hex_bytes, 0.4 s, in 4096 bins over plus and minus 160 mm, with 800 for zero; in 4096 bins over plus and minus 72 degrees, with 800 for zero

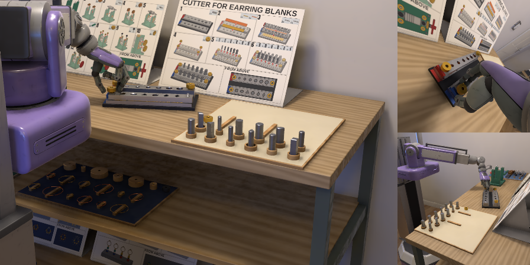R -247 573 1795, 3 100 -1, 96 -2 29, 31, tips 15 24 122, 23 71 123, 6 70 123, -8 29 69, -17 31 61. Base. Camera 626, 0 37 93, 100 -1 0

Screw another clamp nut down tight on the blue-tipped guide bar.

8047F280880F82D32EAB98008008008008008008008008007FF80983780480C83A800800800
